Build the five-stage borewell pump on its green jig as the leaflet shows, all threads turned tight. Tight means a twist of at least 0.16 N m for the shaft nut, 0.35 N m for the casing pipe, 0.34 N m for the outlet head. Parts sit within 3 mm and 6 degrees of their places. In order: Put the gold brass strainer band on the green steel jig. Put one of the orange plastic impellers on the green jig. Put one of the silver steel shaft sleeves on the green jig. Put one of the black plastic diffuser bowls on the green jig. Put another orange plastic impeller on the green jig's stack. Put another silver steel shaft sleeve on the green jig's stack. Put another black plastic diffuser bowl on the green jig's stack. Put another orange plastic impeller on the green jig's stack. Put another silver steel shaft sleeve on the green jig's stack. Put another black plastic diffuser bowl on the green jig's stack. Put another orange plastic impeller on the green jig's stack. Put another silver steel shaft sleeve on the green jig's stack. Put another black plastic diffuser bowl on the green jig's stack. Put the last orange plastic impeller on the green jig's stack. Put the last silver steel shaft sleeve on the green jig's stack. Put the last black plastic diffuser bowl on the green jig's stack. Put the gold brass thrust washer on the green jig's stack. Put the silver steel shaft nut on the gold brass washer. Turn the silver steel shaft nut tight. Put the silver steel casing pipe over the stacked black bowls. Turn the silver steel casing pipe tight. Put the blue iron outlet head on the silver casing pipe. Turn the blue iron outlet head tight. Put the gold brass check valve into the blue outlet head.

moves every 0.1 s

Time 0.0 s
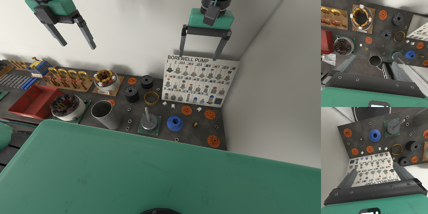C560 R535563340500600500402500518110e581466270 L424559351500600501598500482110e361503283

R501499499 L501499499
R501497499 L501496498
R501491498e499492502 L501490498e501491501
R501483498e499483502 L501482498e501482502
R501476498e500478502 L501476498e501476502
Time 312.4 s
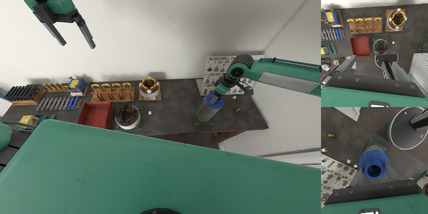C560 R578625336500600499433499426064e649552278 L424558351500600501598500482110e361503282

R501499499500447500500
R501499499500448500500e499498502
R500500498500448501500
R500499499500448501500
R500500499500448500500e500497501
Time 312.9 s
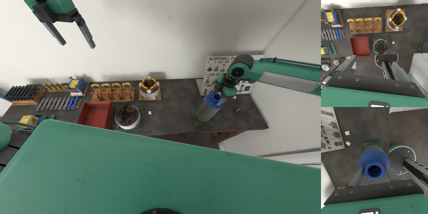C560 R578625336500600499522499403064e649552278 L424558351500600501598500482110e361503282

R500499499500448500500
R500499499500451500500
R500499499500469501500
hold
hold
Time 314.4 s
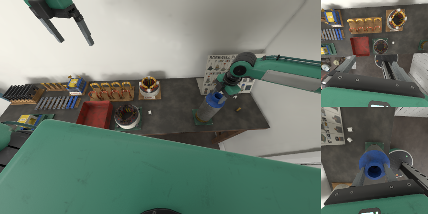C560 R579623336500600500517500401054e649550277 L424556351500600501598500482110e361502282

R500499499500554499500
R500500499500554499500
R500500499500554500500e499500501
R500500499500555500500
R500499499500554500500
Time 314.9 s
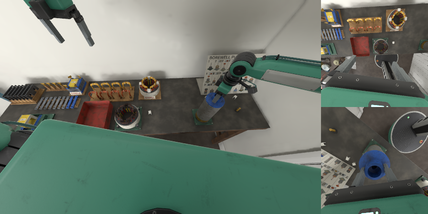C560 R579623336500600500427500432054e649550277 L424556351500600501598500482110e361502282

R500500499500555500500
R500500499500555499500e499500503
R499499499500547499500
R499499499500535499500
R499499499500526500500
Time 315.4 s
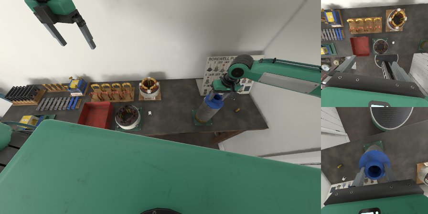C560 R578626336500600500400500507054e649553277 L424559351500600501598500482110e361503282

R499499499500523499500
R499499499500522499500
R499499499500522499500e499498502
R499499499500522499500
R499499499500522499500
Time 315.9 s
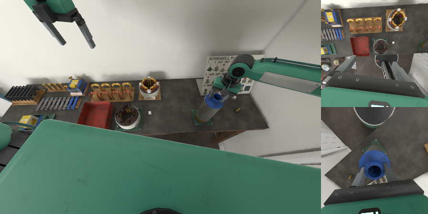C560 R578625336499600500411499546054e649553277 L424558351500600501598500482110e361503282

R499499499500522499500
R499500499500522499500
R499500499500522499500
R499499499500522499500e498497503
R499499499500523499500
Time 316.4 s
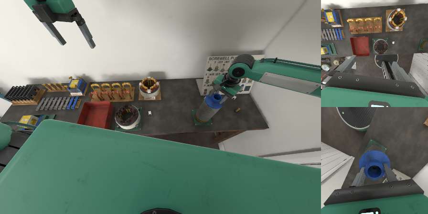C560 R578625336499600500436499577054e649553277 L424558351500600501598500482110e361503282

R499499499500524499500
R500499499500499500500
hold
hold
hold
hold
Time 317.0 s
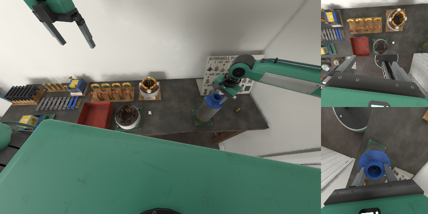C560 R579625336499600500439499580054e649553277 L424558351500600501598500482110e361503282

R499499499500504500500
R499499499500508499500
R499499499500508499500
hold
hold
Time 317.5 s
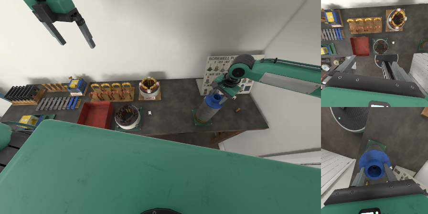C560 R579625336500600501445499583054e649554277 L424558351500600501598500482110e361503282

R499499499500500500500
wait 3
R499499499499501500511
R499497499499502499500
R500485499499502499500
R503473500499498500500
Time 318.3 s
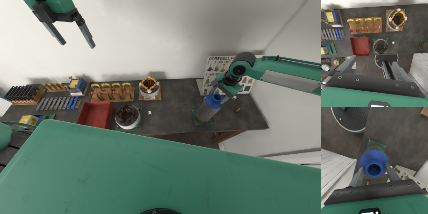C560 R579621336500600500446501584065e649553277 L424558351500600501598500482110e361503282

R512471501500485500500
R522477502500470500500
R530490504498462502500e508496485
R533504505496460503500e507501487
R534514505494460503500e504506493
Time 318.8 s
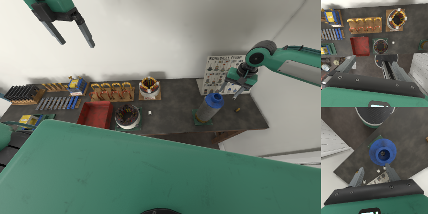C560 R592615339498600496409500541065e652549271 L424558351500600501598500482110e361503282

R532517504494461502467e502507497
R531518504494460501500
R531518504493460500500
R531517504493460499500
R532517504493460499500
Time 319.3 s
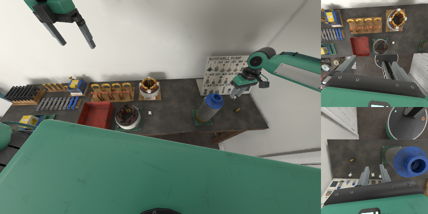C560 R607625341504599485403500477032e653554270 L424558351500600501598500482110e361503282

R532517504494461498500e497503507
R532517505495460496500e496500507
R532517505495460495500e497500505
R532517505495460495500e498502503
R532517505496461495500e500503500
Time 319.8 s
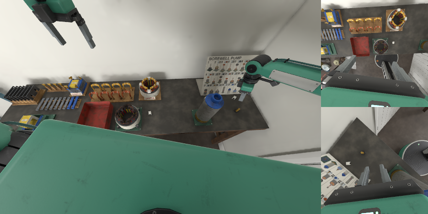C560 R625635344524596485448499415032e652555272 L424558351500600501598500482110e361503282

R532518506497460494500e502502496
R532518506499460494500
R531519506499460494500
R528521505500461494500
R525524505501461494500
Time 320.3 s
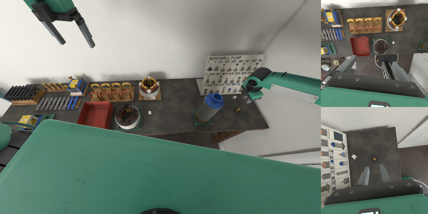C560 R642646348539592506517499402032e654557267 L424558351500600501598500482110e361502282

R520528504502460494500e507506483
R516530503503460494500e506507484
R511530502504463495500e505507486
R507530501504467496500
R503527500504473497500
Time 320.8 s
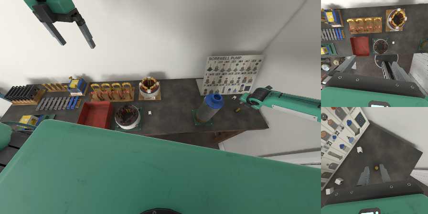C560 R649662350534587536575499433032e657561259 L424558351500600501598500482110e361503282

R500522500503481499500
R499515500502491500500
R500509500
R500504499500500500500
R499501499
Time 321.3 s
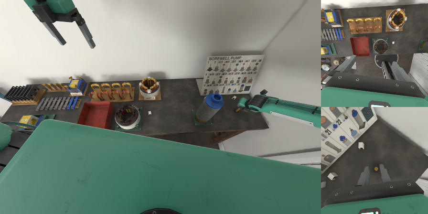C560 R649669350530586542582499443032e657564258 L424558351500600501598500482110e361503282

hold
hold
hold
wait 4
R502507500501500500500
R504516501
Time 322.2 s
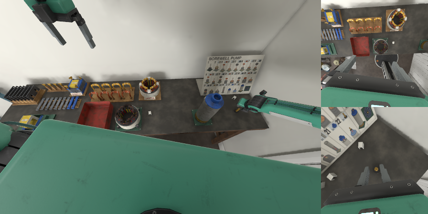C560 R649671350530586542582500443032e657564258 L424558351500600501598500482110e361503282

R503519500
R502516500
R501512499
R499507499
hold
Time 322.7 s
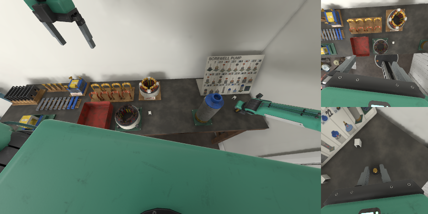C560 R650678351529586542582500443032e655568261 L424558351500600501598500482110e361503282

hold
hold
R500499499500500500474
hold
hold
R500499499
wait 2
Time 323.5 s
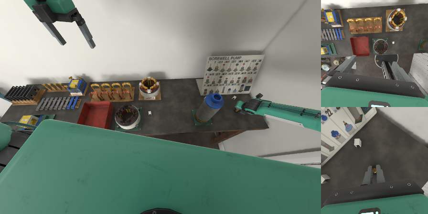C560 R650678351529586542582500443012e655569261 L424558351500600501598500482110e361503282

R499486499
R498471499500499500500
R492457498500496500500
R485451496500492500500
R476450495500490500500e507478482
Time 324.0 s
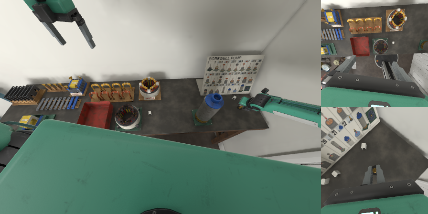C560 R647662350527586544585500448012e658561254 L424558351500600501598500482110e361503282

R470454494500490500500e505481486
R464459494500490500500e503487490
R461461493500490501500e504490490
R460462493500489501500e501489492
R459461492500489500500e500489497
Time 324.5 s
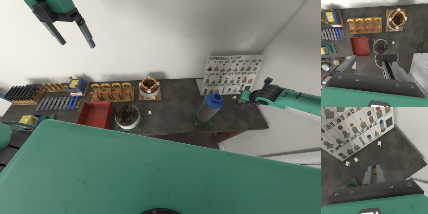C560 R631642347519586548593500463012e661554247 L424558351500600501598500482110e361503282

R459462492500489500500e500488499
R459462492500490500500
R459462492500490500500
R459462492500490500500
R460462492500490501500
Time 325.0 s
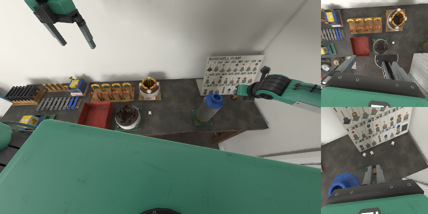C560 R607621343509586551599500483012e660549247 L424559351500600501598500482110e361503282

R460463492500489501500
R459463492500489500500
R459464492500490500500e494481516
R459474492500490500500
R462487492500491500500
